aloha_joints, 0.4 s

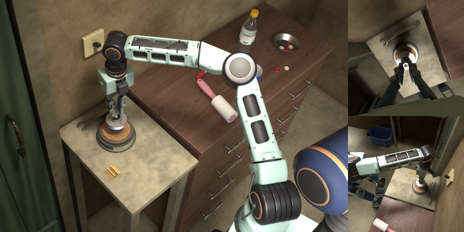R joints -134 -60 -107 74 -56 84 -131, 606 -101 1035, -1 0 -100, -45 -89 0, 16. Torso joints 388. Camera 82 629 2141, 25 -58 -78, -86 -51 10
[-2.335, -1.050, -1.859, 1.300, -0.986, 1.471, -2.286, 0.12, 0.388]

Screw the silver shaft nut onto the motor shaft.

[-2.336, -1.059, -1.865, 1.301, -0.993, 1.462, -2.285, 0.05, 0.388]
